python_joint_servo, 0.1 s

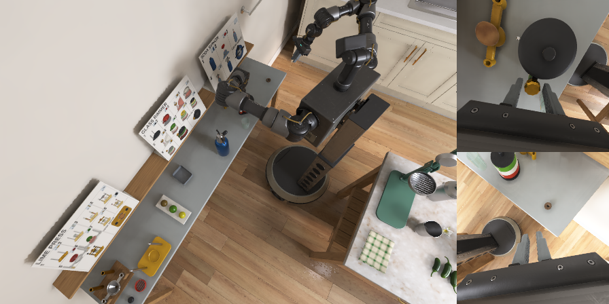R joints 108 57 -109 128 -56 4 -85, 459 -253 1044, 17 38 -91, 91 -41 0, 15. L joints 96 19 -119 95 -64 4 -84, 529 173 908, -1 1 -100, -93 -36 0, 41. Torso joints 787. Base. Camera -133 793 2250, 32 -22 -92, -69 -72 -7
right.servo_j([1.893, 1.000, -1.904, 2.228, -0.983, 0.066, -1.480])
right.gripper.move(0.015)
left.servo_j([1.681, 0.336, -2.073, 1.656, -1.109, 0.070, -1.470])
left.gripper.move(0.041)
torso.move(0.787)
base.move(0.000, 0.000, 0.000)

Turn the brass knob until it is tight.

left.servo_j([1.636, 0.358, -1.988, 1.641, -1.179, 0.042, -0.962])
